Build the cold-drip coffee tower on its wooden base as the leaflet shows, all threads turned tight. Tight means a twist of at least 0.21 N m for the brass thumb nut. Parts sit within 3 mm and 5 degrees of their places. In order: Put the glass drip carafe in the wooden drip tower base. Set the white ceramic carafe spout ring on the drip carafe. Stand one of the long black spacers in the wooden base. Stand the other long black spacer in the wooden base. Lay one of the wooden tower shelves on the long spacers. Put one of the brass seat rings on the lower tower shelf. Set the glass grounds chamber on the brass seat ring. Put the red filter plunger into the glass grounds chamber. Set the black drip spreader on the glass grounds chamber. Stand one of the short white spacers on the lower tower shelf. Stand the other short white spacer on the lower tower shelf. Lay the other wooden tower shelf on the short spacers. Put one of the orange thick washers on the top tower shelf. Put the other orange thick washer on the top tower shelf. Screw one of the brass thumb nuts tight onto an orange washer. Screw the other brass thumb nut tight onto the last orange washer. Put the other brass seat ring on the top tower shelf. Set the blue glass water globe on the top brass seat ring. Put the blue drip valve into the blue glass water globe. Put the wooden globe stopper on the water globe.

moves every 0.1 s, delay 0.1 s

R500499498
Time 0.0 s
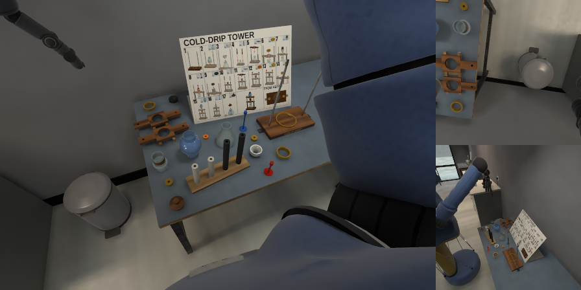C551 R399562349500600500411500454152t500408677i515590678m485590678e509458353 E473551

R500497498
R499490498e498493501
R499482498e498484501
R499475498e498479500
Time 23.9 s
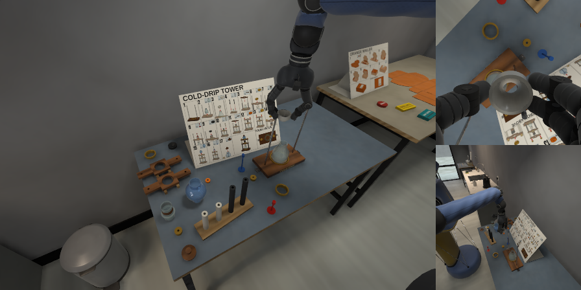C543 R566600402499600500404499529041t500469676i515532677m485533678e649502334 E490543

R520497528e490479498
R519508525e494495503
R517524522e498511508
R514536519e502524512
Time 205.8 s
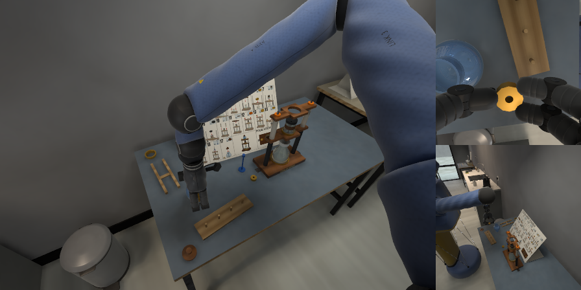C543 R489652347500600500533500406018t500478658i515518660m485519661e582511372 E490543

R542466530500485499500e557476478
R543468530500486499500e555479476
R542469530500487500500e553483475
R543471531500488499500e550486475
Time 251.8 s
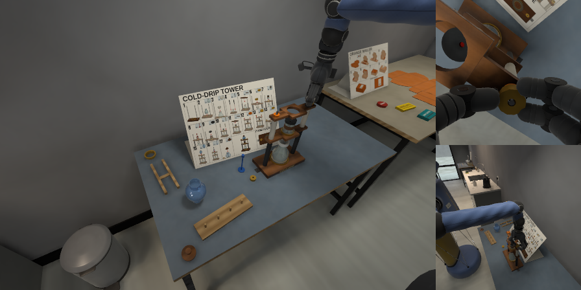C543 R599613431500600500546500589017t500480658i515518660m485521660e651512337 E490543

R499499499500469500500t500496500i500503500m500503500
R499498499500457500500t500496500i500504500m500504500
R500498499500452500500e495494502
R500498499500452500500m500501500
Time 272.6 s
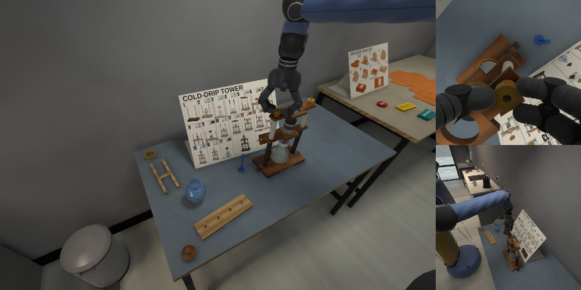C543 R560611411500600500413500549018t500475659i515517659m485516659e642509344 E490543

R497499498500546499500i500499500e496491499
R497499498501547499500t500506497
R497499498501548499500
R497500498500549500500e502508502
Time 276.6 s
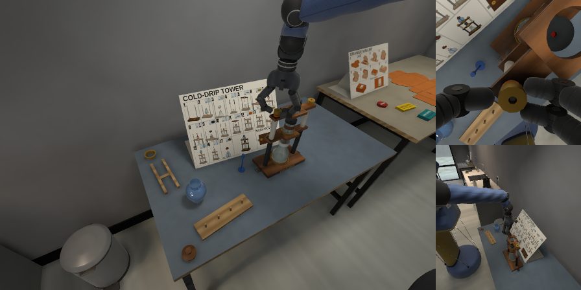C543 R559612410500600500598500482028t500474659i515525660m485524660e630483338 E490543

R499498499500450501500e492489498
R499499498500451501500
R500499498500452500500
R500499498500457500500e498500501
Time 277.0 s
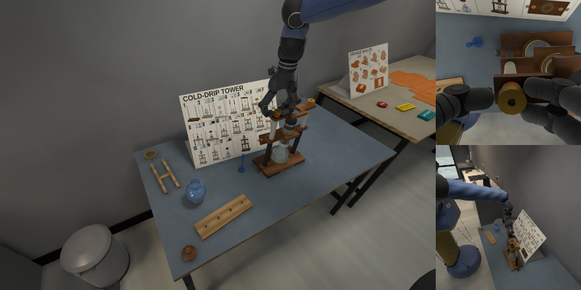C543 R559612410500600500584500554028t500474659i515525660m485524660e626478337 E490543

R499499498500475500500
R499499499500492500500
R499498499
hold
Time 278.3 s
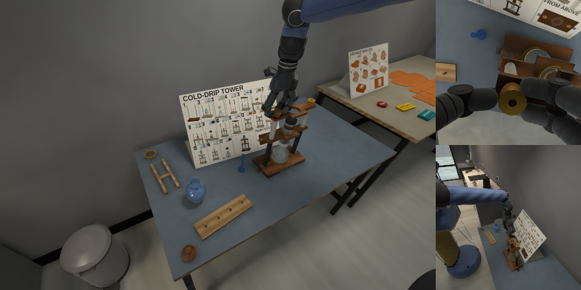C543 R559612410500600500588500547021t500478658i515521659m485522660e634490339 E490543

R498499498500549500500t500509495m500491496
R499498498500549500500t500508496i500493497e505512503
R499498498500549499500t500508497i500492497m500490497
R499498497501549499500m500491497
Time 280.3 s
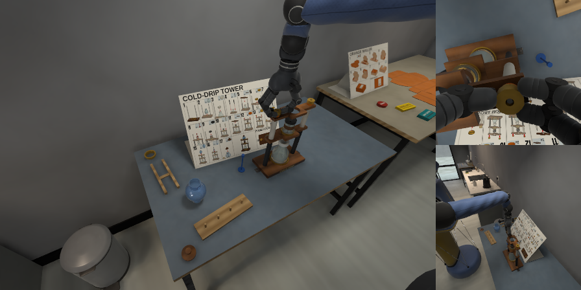C543 R560612410500600500400500497019t500477658i515519659m485519660e642506343 E490543

R496499498500546500500e502508502
R496499498501546500500e501507502
R496499498501547499500e501508503
R497499498500547500500e501508503
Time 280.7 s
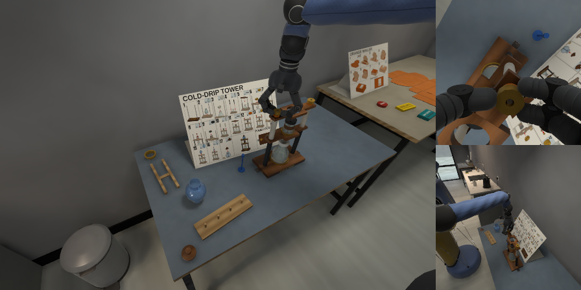C543 R560612410500600500422500563019t500477658i515518659m485520660e643509343 E490543

R497499499500547500500
R496499499500546500500
R496499499500545500500e498502502
R497499499500542499500i500499499m500497499e495489499
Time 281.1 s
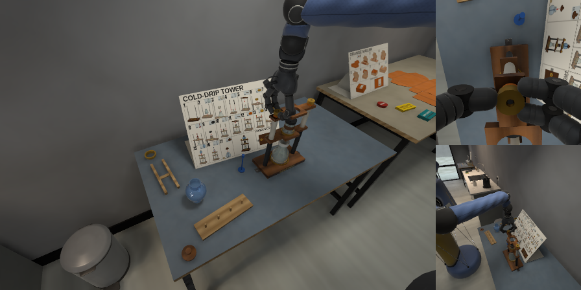C543 R560612410500600500482500598019t500478658i515519659m485520660e643511344 E490543

R497499499500526499500
R497499499500509500500i500498499
R498499499
hold
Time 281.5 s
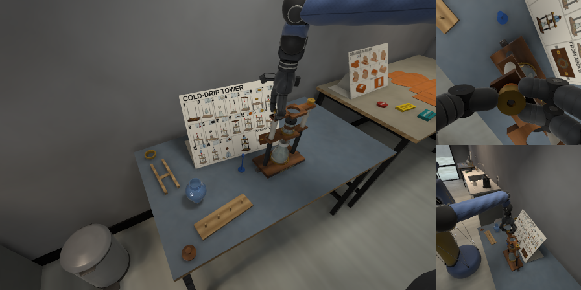C543 R560612410500600500514500599019t500479658i515519659m485521660e643509343 E490543

R499499499500500500500
hold
hold
hold
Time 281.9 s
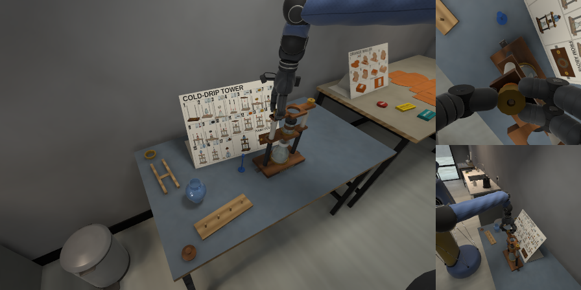C543 R560612410500600500515500599019t500479658i515519659m485521660e643509343 E490543

R498499499500497500500t500504498e498497500
R498499499500493500500t500502499i500499499m500499499e496493500
R498499499500488500500t500499500i500501500m500501500e495489499
R498499499500481500500t500498500i500502500m500502500
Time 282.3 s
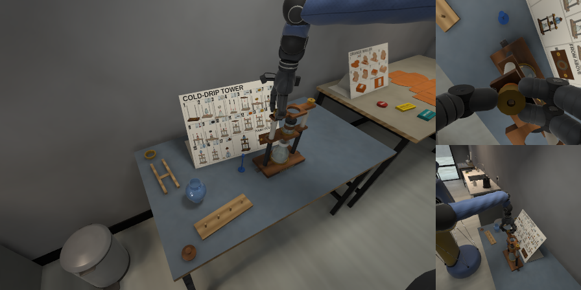C543 R560612410500600500506500600020t500478658i515519659m485521660e641505343 E490543

R499498499500469500500t500497500i500504500m500503500e497493499
R499498499500458500500
R499498499501454500500t500498500m500502500e497494499
R500499498500453500500
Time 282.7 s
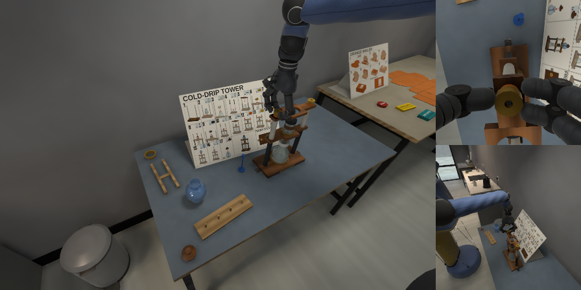C543 R560612410500600500451500587026t500475658i515523659m485524660e640502342 E490543

R500498499500453500500e498494499
R500498500500453500500
R499498500500453500500e497494499
R499499499500454500500
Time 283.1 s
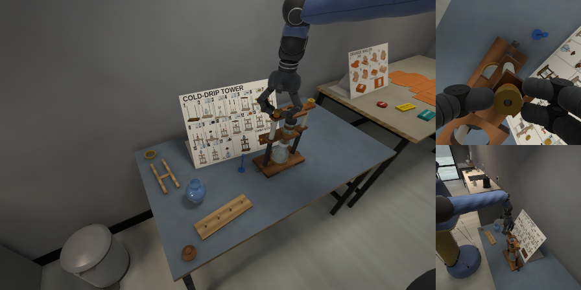C543 R560612410500600500406500534027t500474658i515523659m485525660e639499341 E490543

R499498499500456500500
R499498500500456500500
R499499500500455500500
R499499499500454500500
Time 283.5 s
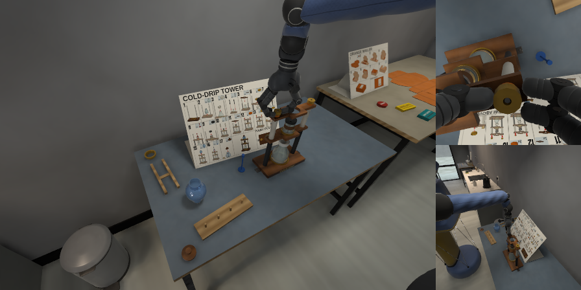C543 R560612411500600500406500467027t500474658i515523659m485525660e638497341 E490543

R498498499500453500500t500501499e496494500
R498498499500451500500
R498498499500451500500t500502499e495492499
R498498499500451500500
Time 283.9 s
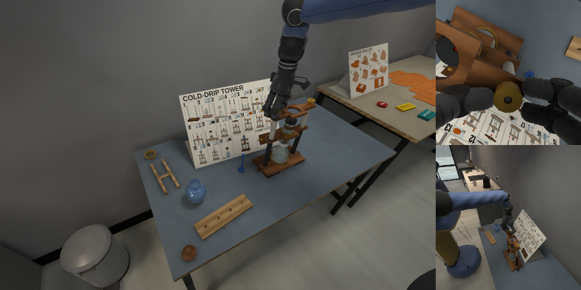C543 R560612411500600500452500412027t500474657i515523659m485525660e636493340 E490543

R499498499500451500500e494491499
R499498499500451500500t500501500
R498498498500451500500e494491499
R498499498500451500500t500499501
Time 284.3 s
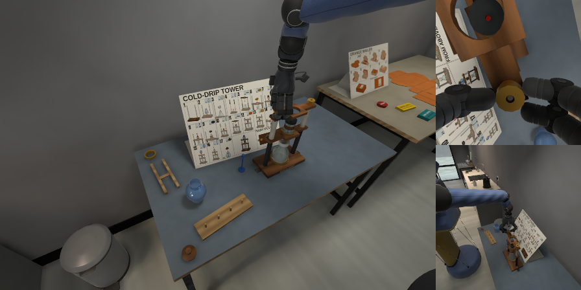C543 R559612411500600500524500403026t500475657i515523659m485525660e633488339 E490543

R498498499500451501500e494491498
R499498499500451501500
R499498498500451500500
R499498498500451500500i500499500e492490499
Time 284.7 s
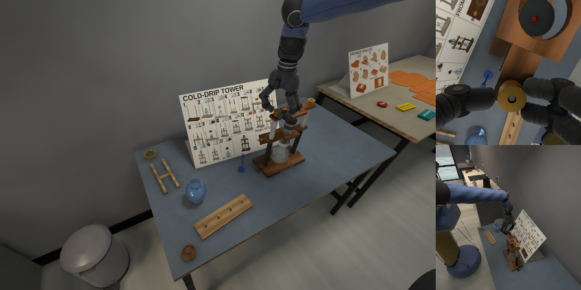C543 R559612411500600500584500445027t500475658i515524659m485525660e630484338 E490543

R498498499500451500500
R499498498500452500500e492490498
R500499498500452500500
R499498498500453501500e499498500
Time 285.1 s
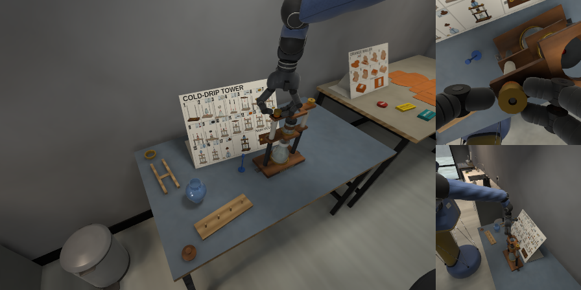C543 R559612410500600500599500516027t500475658i515524659m485525660e626478337 E490543

R500498498500453501500e503503501
R500499498500453500500e502503501
R499499498500459500500e501503502
R498498498500477500500i500501500
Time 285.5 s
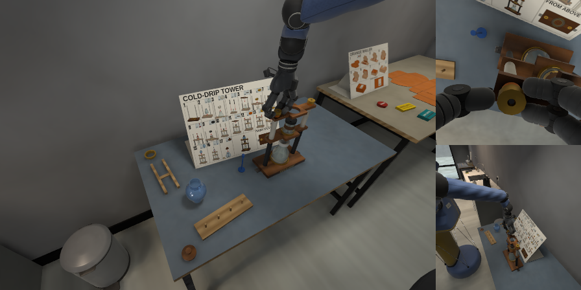C543 R559612410500600500567500574027t500475658i515524659m485525660e627478337 E490543

R499498498500493500500
hold
hold
R499499499500504500500t500505500i500496500m500495500e504508503
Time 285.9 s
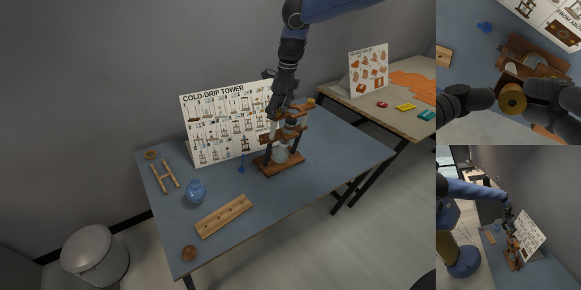C543 R559612410500600500562500578027t500475658i515525660m485525660e627478337 E490543

R499498499501507500500e508514504
R500499499501511500500m500499500e512519505
R498498499500517500500t500499500i500501500m500499499e515526508
R498499499500530500500t500502498i500498499m500496498e515528509
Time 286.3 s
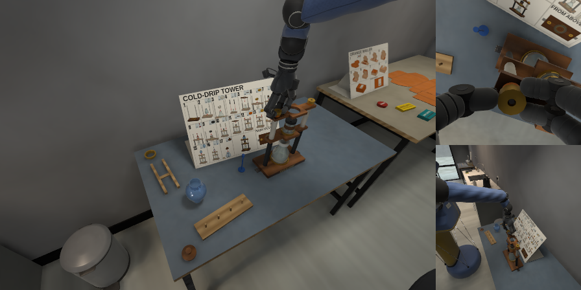C543 R559612410500600500575500566021t500478658i515521660m485523660e632485338 E490543

R499499500500542500500t500506496i500495497m500493496
R499498499500548499500t500509495i500493497m500491496
R499498498500549499500t500509495i500493497m500491496
R499498498500549500500e505512503
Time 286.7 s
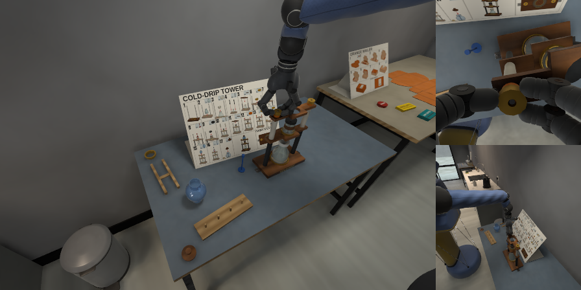C543 R559613410500600500600500504018t500480657i515520659m485521659e636493340 E490543

R499498498500549500500t500509496i500492497m500490496
R499497498500549500500m500491497
R499498497501549500500t500508496e504510503
R499498497501549499500t500507497i500494498m500492497
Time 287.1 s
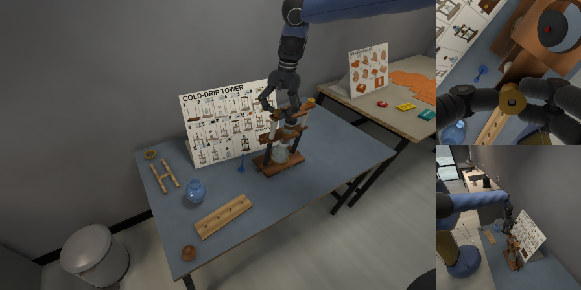C543 R559613411500600500576500435018t500480657i515520659m485520659e638497340 E490543

R498498497500547499500t500507497m500494497
R498498497500545500500t500506497i500495498m500495498e500503501
R498498497500544500500i500496498
R497498497500545499500t500505498i500496499e501505502
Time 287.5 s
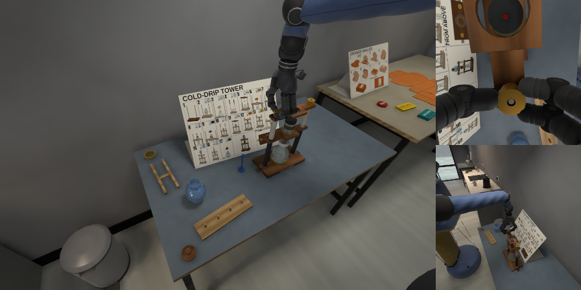C543 R560612411500600500517500401019t500478658i515520659m485520660e638498341 E490543

R497498497500546499500
R497498497501547499500i500497499m500496499
R497499497501547500500m500497499e504510502
R497499497500547500500
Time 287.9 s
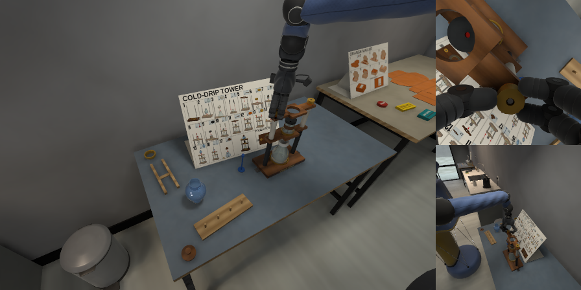C543 R560612411500600500449500414019t500478658i515519659m485520660e640502341 E490543

R497499497500547500500i500498499
R496499498500547499500t500506498e501508503
R496499498500546499500m500498499e499505503
R496499498500546499500e501507503
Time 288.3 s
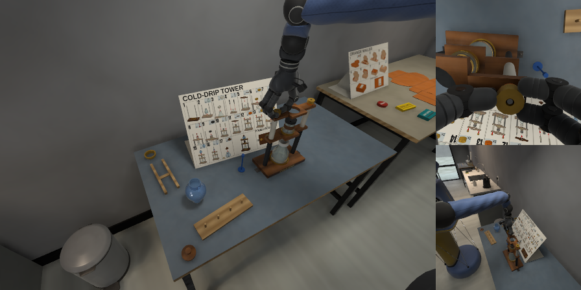C543 R560612411500600500405500469019t500477658i515519659m485520660e641504342 E490543

R496499498500547500500e502509503
R497499498500547500500e503509502
R497499498500547499500
R496499498500547499500e501508503
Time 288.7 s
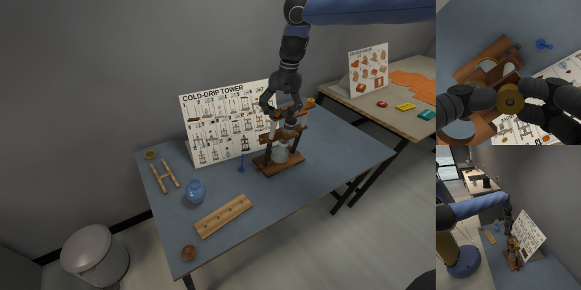C543 R560612410500600500408500539019t500478658i515519659m485520660e642508343 E490543

R496499498500547500500e501507502
R496499498500547500500e502508502
R497499499500547500500e501508503
R497499499501546499500
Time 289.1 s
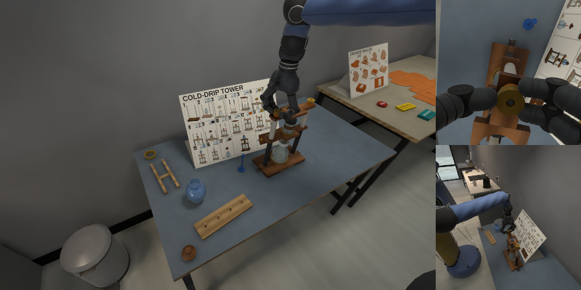C543 R560613410500600500456500590019t500478658i515519659m485520660e643510344 E490543

R497499499501544499500e499504502
R497499499500542500500e497493499
R497499499500529500500
hold
